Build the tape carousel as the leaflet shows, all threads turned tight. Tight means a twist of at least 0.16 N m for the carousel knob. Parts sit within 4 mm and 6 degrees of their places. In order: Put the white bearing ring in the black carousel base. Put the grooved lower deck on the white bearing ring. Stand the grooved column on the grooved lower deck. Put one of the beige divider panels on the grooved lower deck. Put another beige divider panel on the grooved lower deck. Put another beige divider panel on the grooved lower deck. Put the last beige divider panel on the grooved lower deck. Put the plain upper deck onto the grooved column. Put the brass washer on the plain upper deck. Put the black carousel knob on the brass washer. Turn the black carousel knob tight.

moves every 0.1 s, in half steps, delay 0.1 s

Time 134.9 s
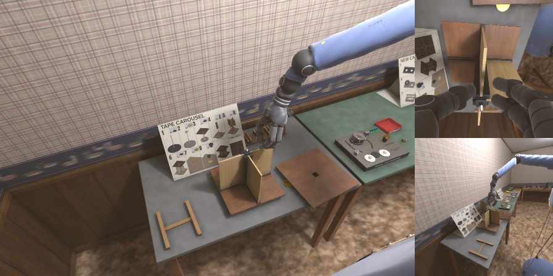C543 R541684436466592481536494407025t500475676i515523678m485523678e662548420

R502488506
R507474517500502500500
R515460534502510499500
R524454549503522498500
R528456559506530495500t500499500i500501500m500501500
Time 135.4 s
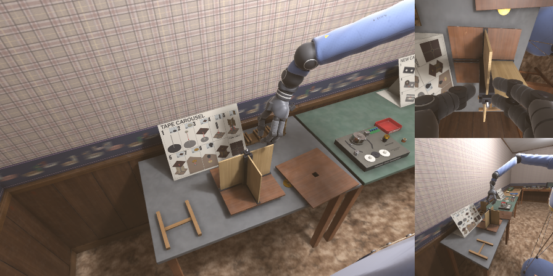C543 R544679441465592483531494405025t500475676i515523678m485523678e664546419

R530466560508534491500e508478491
R526474558512534489500
R522478553515532487500
R522482551517532485500
R521486549518532487500
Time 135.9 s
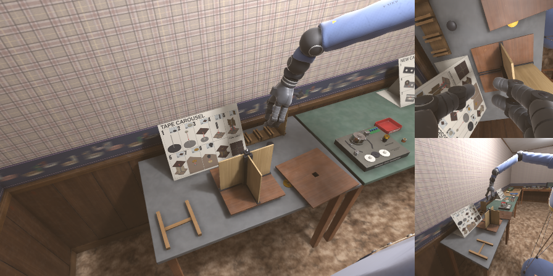C543 R551672458471596502502502400027t500475676i515524678m485524678e667540416

R521490549517532490500
R524494549517532493500e483494500
R525496551514534495500
R525496554512534499500
R526498555510536503500
